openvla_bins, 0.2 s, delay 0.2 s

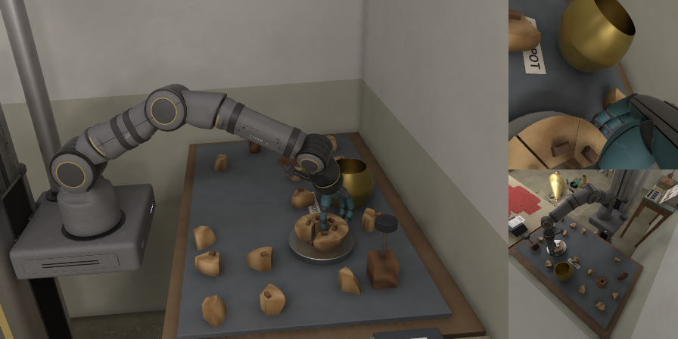R 183 122 1125, -9 93 35, 79 -15 59, 46, tips 13 10 104, 18 68 106, 3 68 105. Base. Camera 694, -5 -89 -46

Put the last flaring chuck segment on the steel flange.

121 107 109 128 129 127 162 128 128 128 128 128 128 128 128 128 128 128 128
